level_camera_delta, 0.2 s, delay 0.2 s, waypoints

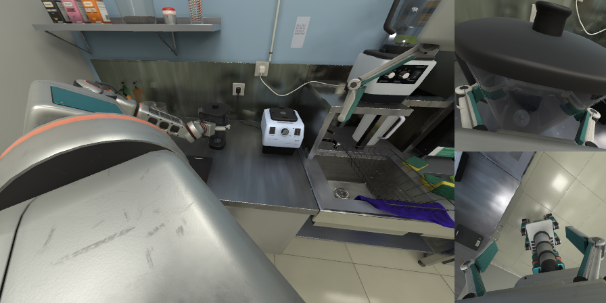R 262 137 189, 0 100 0, 62 0 -79, 144. L -60 468 802, 39 34 86, 91 0 -42, 144. Camera 1420, 0 65 76, 100 0 0

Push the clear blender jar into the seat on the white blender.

R500500500 L500495500500501500477
